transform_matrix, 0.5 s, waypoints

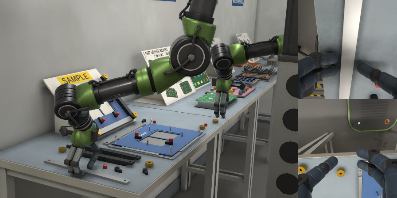R 184 -251 82, 0 0 -100, -4 100 0, 32, tips 0 -25 145, 12 24 146, -12 24 146. L 423 321 -5, 0 2 -100, -6 -100 -2, 28, tips 0 23 129, 12 -22 131, -12 -23 130. Base. Camera -227 1228 468, 43 -88 -22, -89 -45 3
right matrix: -0.999 -0.040 0.004 0.184 -0.040 0.999 0.003 -0.251 -0.004 0.003 -1.000 0.082; gripper: 0.032; thumb: 0.000 -0.025 0.145; index: 0.012 0.024 0.146; middle: -0.012 0.024 0.146
left matrix: 0.998 -0.056 0.000 0.423 -0.056 -0.998 0.017 0.321 -0.001 -0.017 -1.000 -0.005; gripper: 0.028; thumb: 0.000 0.023 0.129; index: 0.012 -0.022 0.131; middle: -0.012 -0.023 0.130
base: 0.000 0.000 0.000

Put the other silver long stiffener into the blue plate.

right thumb: 0.000 -0.025 0.146; index: 0.012 0.024 0.147
left matrix: 0.998 -0.055 0.001 0.424 -0.055 -0.998 0.019 0.321 0.000 -0.019 -1.000 -0.007; gripper: 0.020; thumb: 0.000 0.019 0.130; index: 0.012 -0.017 0.131; middle: -0.012 -0.018 0.130
